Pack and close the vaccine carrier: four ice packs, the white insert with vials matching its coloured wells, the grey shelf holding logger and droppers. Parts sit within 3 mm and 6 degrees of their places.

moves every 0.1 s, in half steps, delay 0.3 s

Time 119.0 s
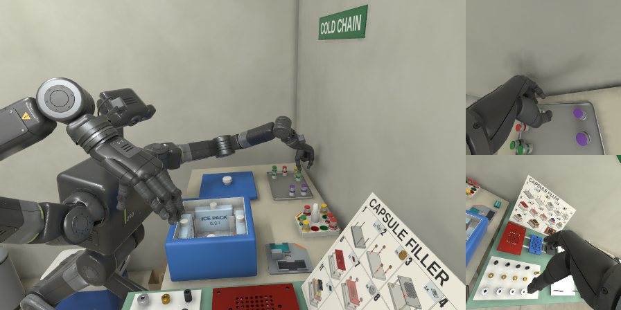C522 R459568362500600500596500472096t515488623i521606624m504606625r487607622l472604602e367550343 L572632536500600500409500459018t515476624i515430625m506456574r490459566l479461559e484611560

L497524518502502499500
hold
hold
hold
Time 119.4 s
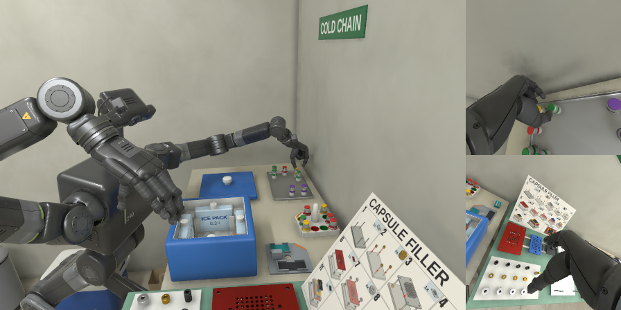C522 R459568362500600500596500472096t515488623i521606624m504606625r487607622l472604602e367550343 L571637551500600500407500464018t515476624i515430625m506456574r490459566l479461559e477612568

hold
hold
L498498497
hold
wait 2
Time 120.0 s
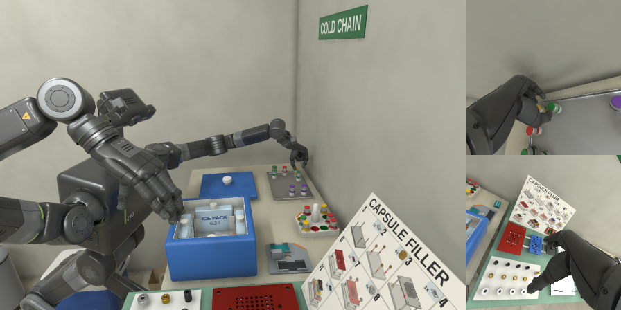C522 R459568362500600500596500472096t515488623i521606624m504606625r487607622l472604602e367550343 L571639552500600500407500464018t515476624i515430625m506456574r490459566l479461559e476612568

L497508499
L498522497498500501500t500499501i500503500
L499528498t500496501i500505500
L499524498t500496500i500505500
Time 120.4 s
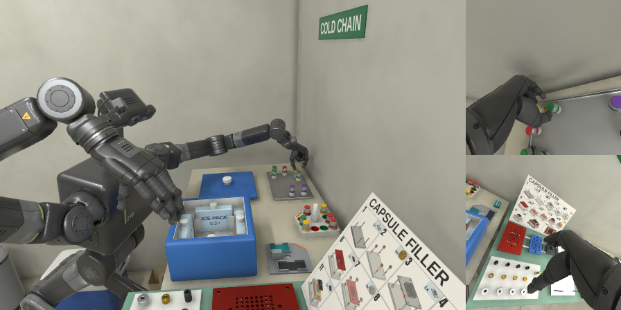C522 R459568362500600500596500472096t515488623i521606624m504606625r487607622l472604602e367550343 L571639552500600500407500464018t515476624i515430625m506456574r490459566l479461559e476612568

L497514499t500494500i500505500
Lt500495500i500505500
Lt500495500i500505500
Lt500499499i500502499
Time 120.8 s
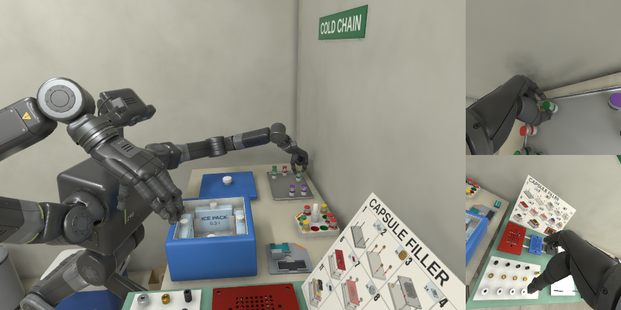C522 R459568362500600500596500472096t515488623i521606624m504606625r487607622l472604602e367550343 L571644551500600500407499464013t515473625i515434626m506456574r490459566l479461559e476614568

Lt500495498i501506498m500500499r500500499
Lt500490497i501510497m500500497r500500497l500500498
Lt501487497i502511497l501500497
L497486499t501488497m500500497r500500497
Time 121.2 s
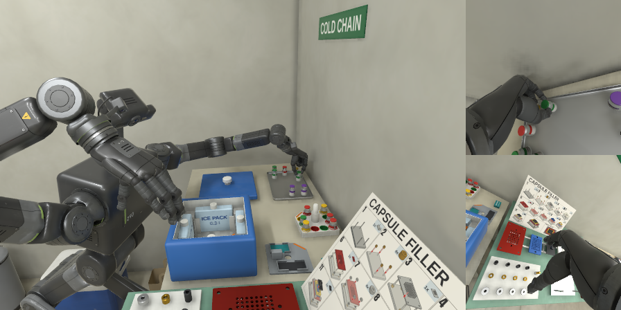C522 R459568362500600500596500472096t515488623i521606624m504606625r487607622l472604602e367550343 L571645551500600500407500464009t515470625i515437626m506456574r490459566l479461559e476614569

L498464497m500500497r500500497l501499497
L500448477500498500500m500500497
L502444445500494500500m500500497r500500497l500500498e531482474
L505448417502490499500m500500497l500500498
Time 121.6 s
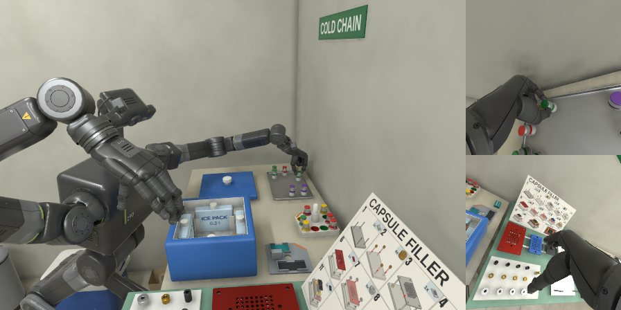C522 R459568362500600500596500472096t515488623i521606624m504606625r487607622l472604602e367550343 L571645551500600500407500464007t515469624i516438625m506456571r490460563l479461557e476614569

L508454399502488499500m500500497r500499497l500500498
L508464390500486500500
L506472388500486500500t502489497m500500497r500499498l500499498
L505478386500486500500
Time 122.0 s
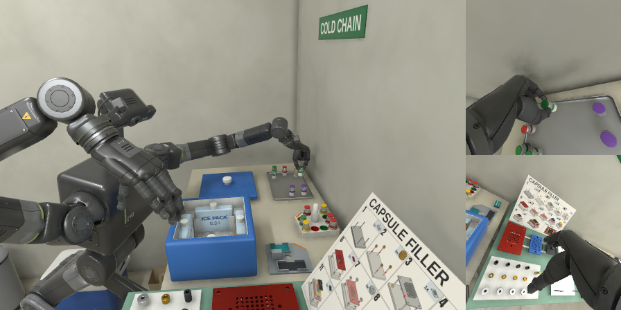C522 R459568362500600500596500472096t515488623i521606624m504606625r487607622l472604602e367550343 L572634542500600500408500460007t515469624i516438625m506456567r490460560l479460554e481611564

L507480385500486500500m500499498r500499498
L507482385500486500500e542482411
L508488387502486499500r500499499l500499499e537480407
L508492387502486499500e531482401
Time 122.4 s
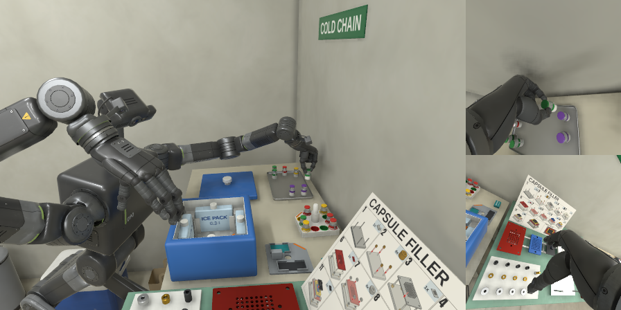C522 R459568362500600500596500472096t515488623i521606624m504606625r487607622l472604602e367550343 L574628518500600500413500451007t515469624i516438625m506456564r490459557l478459552e492610549

L506496388500488500500e526484397
L506502388500488500500e519484392
L506512395499486498500e511488395
L504524415499488498500
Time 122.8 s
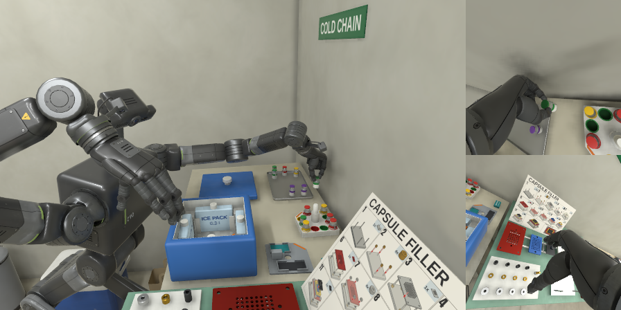C522 R459568362500600500596500472096t515488623i521606624m504606625r487607622l472604602e367550343 L576626494500600500418501443008t516469624i516438625m506455563r490458556l478459551e500607529

L502542445
L501552476500498500500
L500554493
L500538500
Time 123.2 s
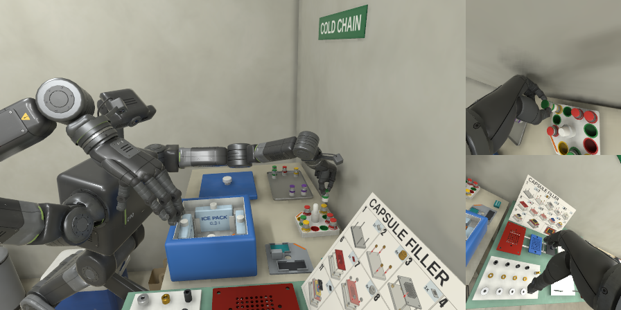C522 R459568361500600500596500472096t515488623i521606624m504606625r487607622l472604602e367550343 L578629472500600500424501435008t516469624i516438625m506455563r490458556l478458551e503604508

hold
hold
hold
hold
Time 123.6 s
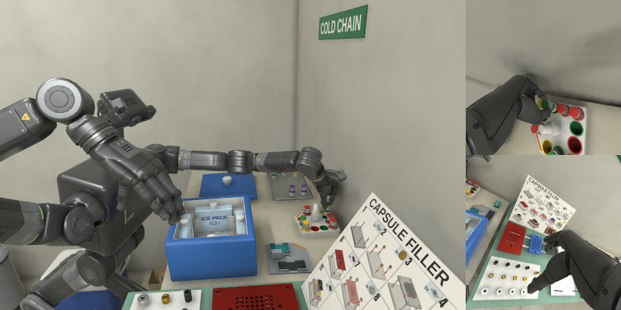C522 R459568362500600500596500472096t515488623i521606624m504606625r487607622l472604602e367550343 L578639468500600501424501434008t516469624i516438625m506455563r490458556l478458551e502609505

L498500504
L499500506
hold
hold
hold
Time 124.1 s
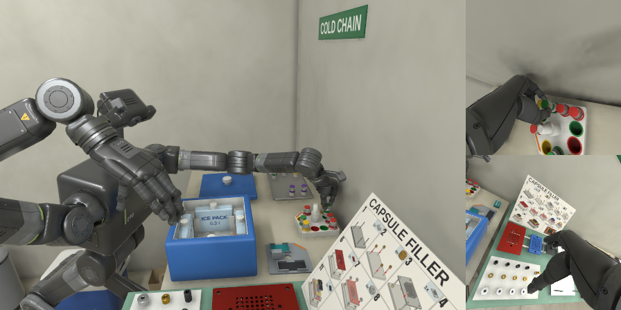C522 R458568361500600500596500472096t515488623i521606624m504606625r487607622l472604602e367550343 L578640468500600500424501435008t516469624i516438625m506455563r490458556l478458551e502610505

L499500503502500499500
L499504503
L497512502
L497516502
L499518503
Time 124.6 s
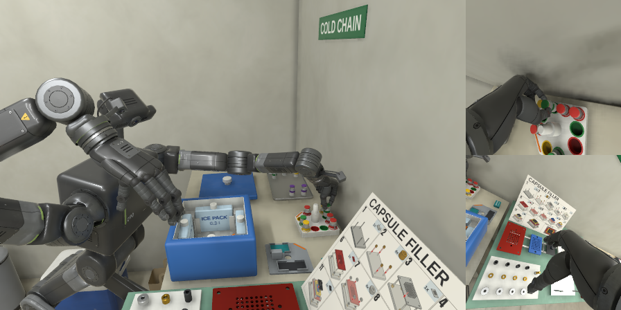C522 R459568361500600500596500472096t515488623i521606624m504606625r487607622l472604602e367550343 L578640469501600501424501435008t516469624i516438625m506455563r490458556l478458551e502610505

L499516503t501491498i500508498
L499512503t500497499i500503499
Lt500501500i500499500
Lt500502500
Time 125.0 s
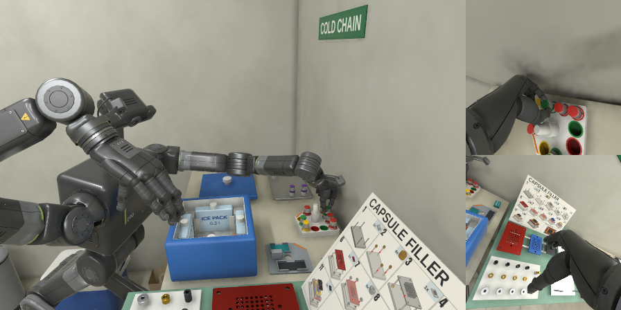C522 R459568361500600500596500472096t515488623i521606624m504606625r487607622l472604602e367550343 L578643469501600501424501435008t516469624i516438625m506455563r490458556l478458551e502612506

Lt500502500i500498500
Lt500502500i500498500
Lt500504500i500496500m500500502r500501501l500501501
Lm500499504r500503503l501503503
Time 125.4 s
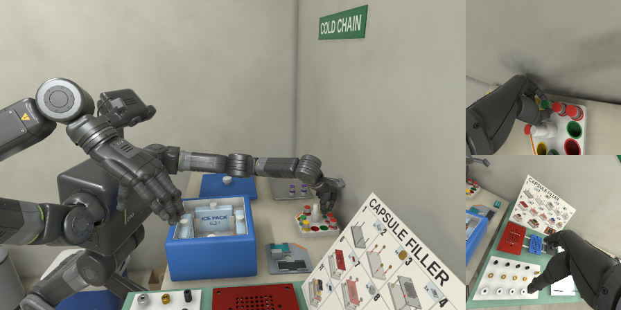C522 R459568361500600500596500472096t515488623i521606624m504606625r487607622l472604602e367550343 L578645469501600501424501435010t515470624i516436626m506455563r490458556l478458551e502613506

Lm500502507r500502506l500501504
Li499499500m500502508l500501503
Lm500502505r500500503l501500505
Lt500501500i499499500m500500503r500500502
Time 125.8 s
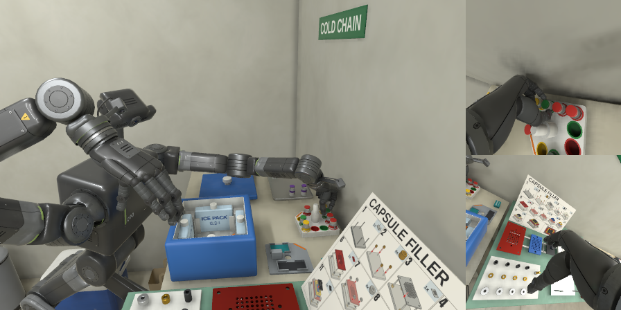C522 R459568361500600500596500472096t515488623i521606624m504606625r487607622l472604602e367550343 L578645469501600501424501435016t515474624i516433626m506455565r490459557l478460552e502613506

L498476501t500502500i500498500m500500502r500500502l501500504
L497446502r500500502l500500502
L495428510500504500500t500501500r500500502
L491426524500510500500r500500502e503466528
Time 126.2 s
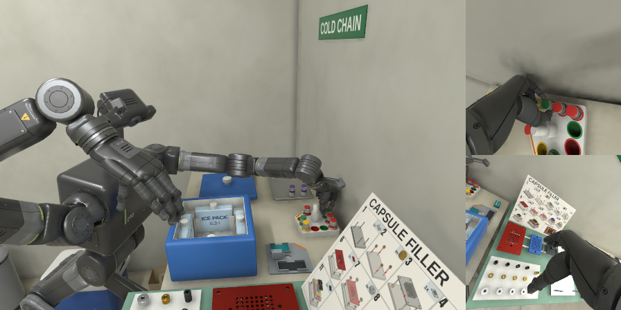C522 R459568361500600500596500472096t515488623i521606624m504606625r487607622l472604602e367550343 L578645469501600501424501435016t515475624i515431626m507457572r490460562l479461557e502613506

L481440554500524500500e500484577
L470454584500540500500e489504624
L463472607498548501500
L459482612498552501500
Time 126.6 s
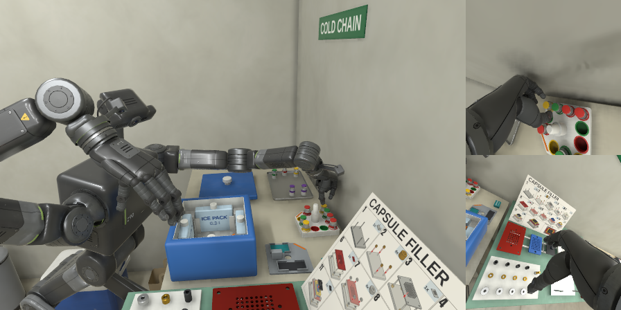C522 R458568361500600500596500472096t515488623i521606624m504606625r487607622l472604602e367550343 L577633471501600501422502437019t515476624i515430626m507457574r490460565l479461559e502607508

L457492611498554501500
L460496607500554500500
L461500608500552500500
L459502609499552503500
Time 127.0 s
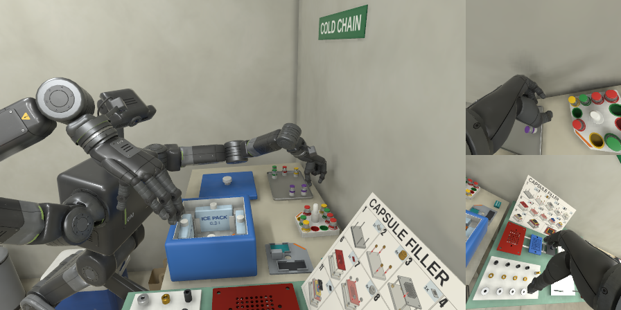C522 R459568362500600500596500472096t515488623i521606624m504606625r487607622l472604602e367550343 L570626491501600501406501465019t515476624i515430626m507457574r490460566l479461559e498609536

L459506609499552503500
L460508607498552501500e417486586
L459510609500554500500
L460512607500552500500
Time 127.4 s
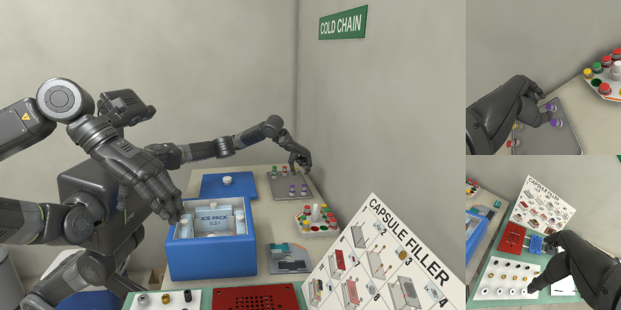C522 R459568362500600500596500472096t515488623i521606624m504606625r487607622l472604602e367550343 L562626513501600500400501503019t515476624i515430626m507457574r490460566l479461559e483612561

L462516606500552500500
L461520604501552502500
L464522597501548502500
L466526586500544500500
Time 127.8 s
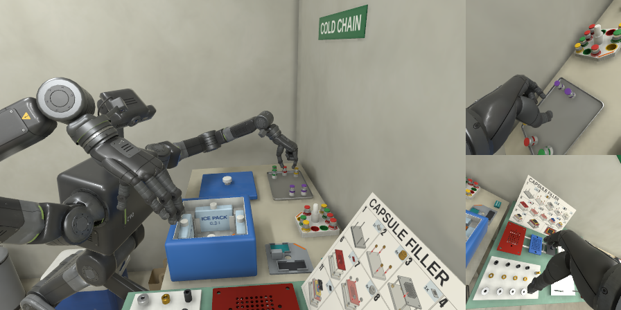C522 R459568362500600500596500472096t515488623i521606624m504606625r487607622l472604602e367550343 L554629536501600500408501540019t515476624i515430626m507457574r490460566l479461559e466609577

L475530562500532500500
L484532535500520500500
L494524513
hold
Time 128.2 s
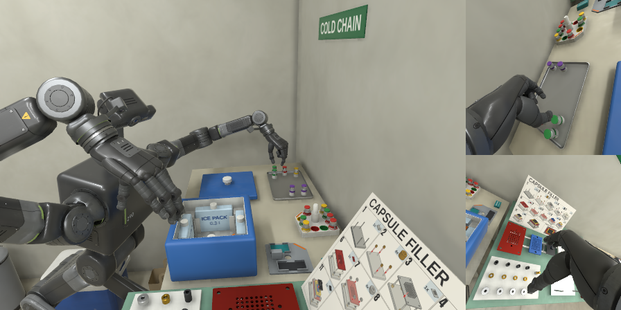C522 R458568362500600500596500472096t515488623i521606624m504606625r487607622l472604602e367550343 L546634557500600500427501569019t515476624i515430626m507457574r490460566l479461559e457606583

hold
hold
hold
hold
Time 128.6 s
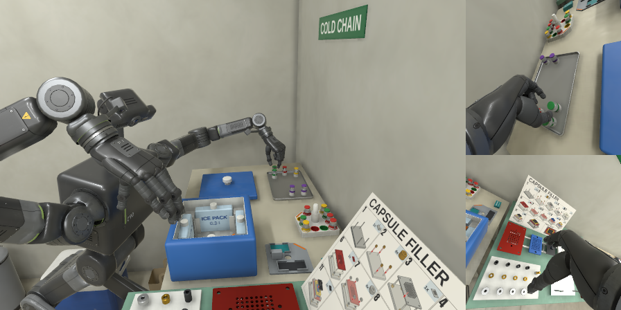C522 R459568362500600500596500472096t515488623i521606624m504606625r487607622l472604602e367550343 L545639562500600499434501575019t515476624i515430626m507457574r490460566l479461559e456606583

hold
L500496496
L499496494
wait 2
L498510501501502502500
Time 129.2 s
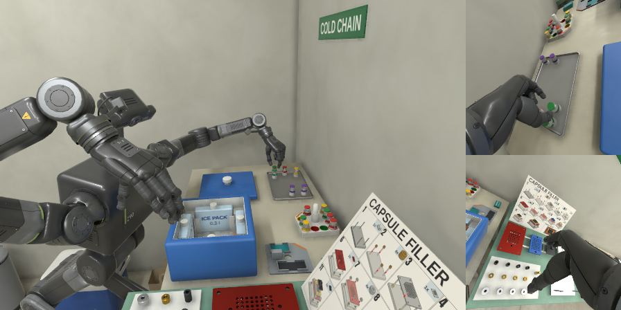C522 R459568362500600500596500472096t515488623i521606624m504606625r487607622l472604602e367550343 L545639562500600499434501575019t515476624i515430626m507457574r490460566l479461559e456606583

L498524501t500497500i500504500
L499530498502502499500t500495500i500506500
L499526498502502499500t500495500i500506500
L499514498t500495500i500506500
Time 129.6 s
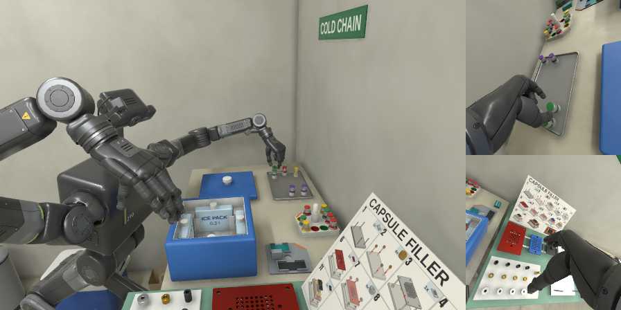C522 R458568362500600500596500472096t515488623i521606624m504606625r487607622l472604602e367550343 L544640562500600500434500575018t515476624i515430626m507457574r490460566l479461559e456606583

Lt500496500i500507500
Lt500496500i501507500
Lt500497499i501505498
Lt500492498i501508497m500499498r500499498l500500499
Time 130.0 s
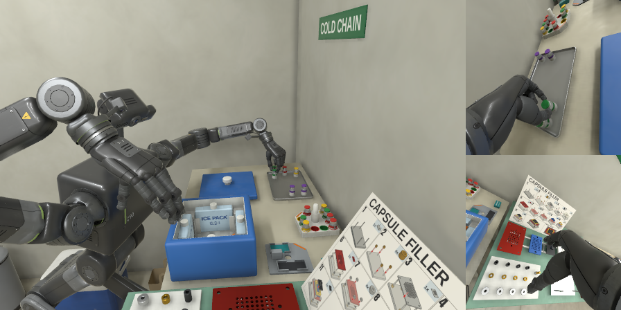C522 R458568362500600500596500472096t515488623i521606624m504606625r487607622l472604602e367550343 L545645562500600500435500576009t515471625i515437626m507457574r490460566l479461559e455607583

Lt501487496i501511496m500500497r500500497l501500497
Lm500500497
L499486498t501487496i502512496m500500497r500500497l501500497
L498466497m500500497r500500497
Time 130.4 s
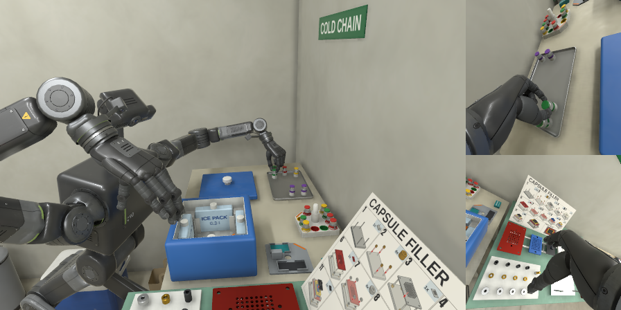C522 R459568362500600500596500472096t515488623i521606624m504606625r487607622l472604602e367550343 L545645562500600500435499576009t515471625i516439626m507456573r490460565l479461559e455607583

L504450479500498500500t501488497m500500497l500500498
L510442452m500500497r500500497l500500498
L518442426500496500500
L521446408500496500500m500500497r499499497l500499498
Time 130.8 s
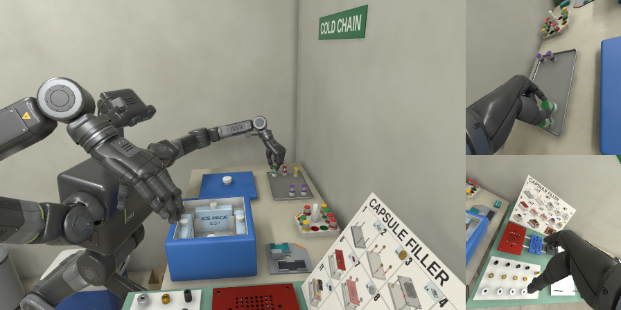C522 R459568362500600500596500472096t515488623i521606624m504606625r487607622l472604602e367550343 L545641561500600500435499576008t515470624i515439626m507456569r491460561l479461555e456607583

L523452399500496500500e551504469
L523458397500494500500m500500497l500499498
L524462398500494500500
L523466397500496500500m500499498r500499499l500499499
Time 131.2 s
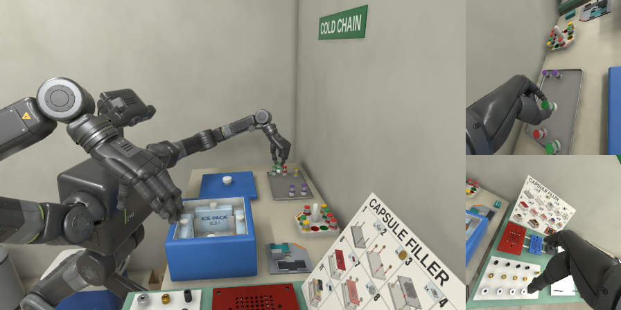C522 R459568362500600500596500472096t515488623i521606624m504606625r487607622l472604602e367550343 L549630545499600500433499574008t515470624i516439625m507456566r490460558l479460553e463609579

L524468394499496498500
L523470392499494498500
L524474394499494498500t502488497r500498499
L523476392500494500500
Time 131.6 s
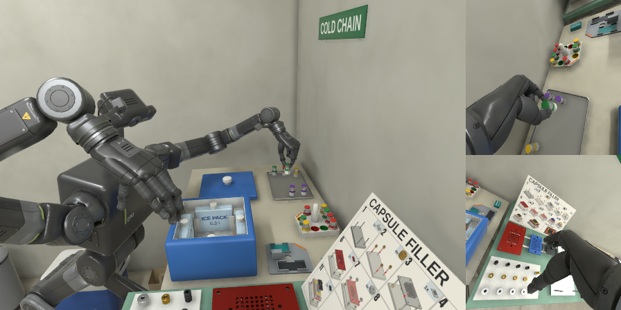C522 R459568362500600500596500472096t515488623i521606624m504606625r487607622l472604602e367550343 L554623523499600500430499572008t515470624i516439625m507456563r490459557l478459551e475609570

L524480394500496500500
L523484392500496500500
L524488394499494498500e543486424
L525492391499494498500e537482423
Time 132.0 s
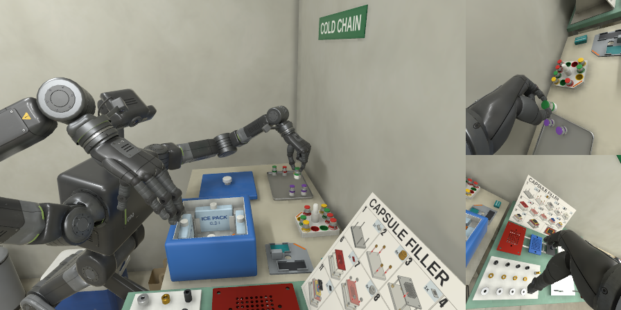C522 R459568362500600500596500472096t515488623i521606624m504606625r487607622l472604602e367550343 L559618501499600500427499569008t515470624i516439625m507455563r490457556l478459551e487609557

L524500394499494498500
L523512392
L523526397499496498500
L522542406500494500500
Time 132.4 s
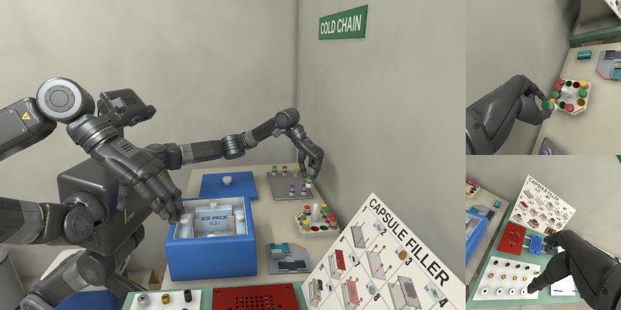C522 R459568362500600500596500472096t515488623i521606624m504606625r487607622l472604602e367550343 L565616478499600500425499566008t515470624i516439625m507455563r490457556l478459551e496606541

L516562427
L509580457
L503580482
L500564496
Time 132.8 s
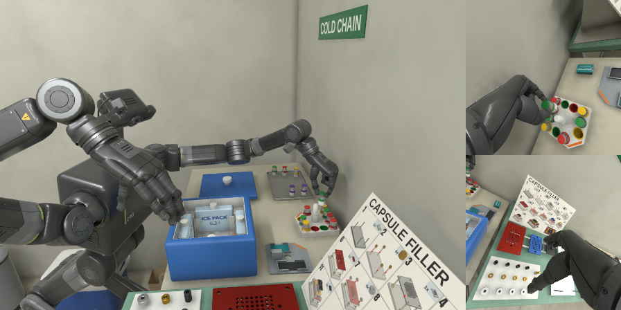C522 R459568361500600500596500472096t515488623i521606624m504606625r487607622l472604602e367550343 L570623456499600500423499563008t515470624i516439625m507455563r490457556l478459551e501606524

L498538501
L498516504
hold
hold
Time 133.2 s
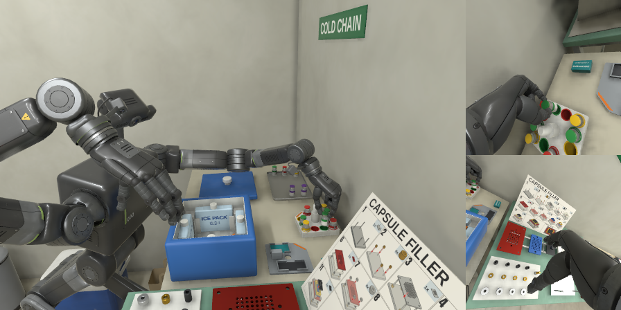C522 R459568362500600500596500472096t515488623i521606624m504606625r487607622l472604602e367550343 L571639452499600500422499563008t515470624i516439625m507455563r490457556l478459551e501613521

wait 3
L499498503
L499498506
hold
hold
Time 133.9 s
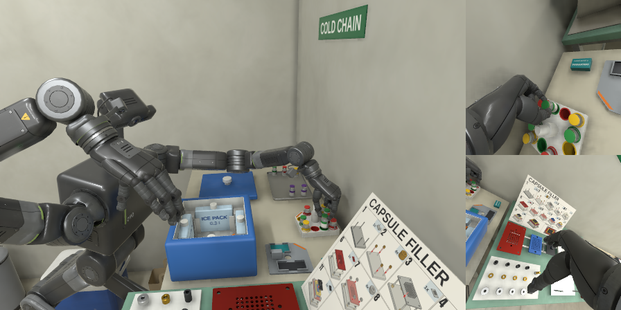C522 R459568362500600500596500472096t515488623i521606624m504606625r487607622l472604602e367550343 L571640452499600500422499563008t515470624i516439625m507455563r490457556l478459551e501615521

hold
L498500501502498499500e501494502
L498504501504498500500
L498510504
